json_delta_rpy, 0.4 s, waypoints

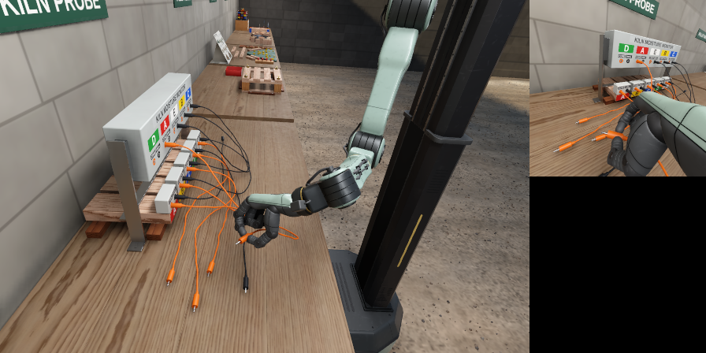R 508 430 119, 42 26 -87, 66 -74 10, 0, tips 23 41 128, 25 67 130, 8 54 76, -13 52 67. Base. Camera 491 939 622, -3 -85 -53, -100 0 6

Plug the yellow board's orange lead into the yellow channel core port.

{"arm": {"position": {"x": 37.5, "y": -80.4, "z": 38.8}, "rotation": {"roll": -1.9, "pitch": -1.8, "yaw": -7.8}, "thumb": {"thumb_x": 1.9, "thumb_y": 10.1, "thumb_z": -5.1}, "index": {"index_x": 1.4, "index_y": -9.8, "index_z": -5.2}, "middle": {"middle_x": 0.0, "middle_y": 0.0, "middle_z": -0.1}, "ring": {"ring_x": 0.0, "ring_y": -0.4, "ring_z": 0.7}}, "base": {"forward": 0.2, "left": 0.0, "turn_left": 0.0}}
